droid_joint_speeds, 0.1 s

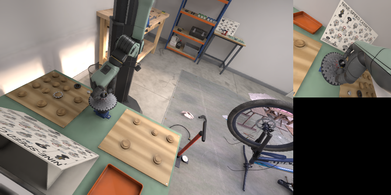R joints 36 -1 119 -17 -84 22, 437 -313 137, -1 -3 -100, 47 -88 3, 26, tips 22 25 129, 22 88 131, 8 53 83, -13 50 73. Torso joints 755. Base. Camera 900 -448 637, -55 48 -68, 43 87 26

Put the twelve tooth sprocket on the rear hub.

[0.00, 0.00, 0.00, 0.00, 0.00, 0.00, 0.79, 0.001, -0.012, 0.006, 0.003, 0.028, 0.010, 0.000, 0.000, 0.000, 0.000, 0.000, 0.000, 0.000, 0.000, 0.000, 0.00]
